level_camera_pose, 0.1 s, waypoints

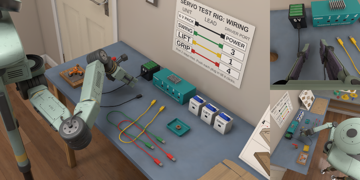R -16 923 1243, 57 73 38, 55 1 -84, 28. Base. Camera 1013, 0 62 78, 100 0 0
R496731561557573538555501416028 B500500500

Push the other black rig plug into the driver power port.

R495734552556574537554500416028
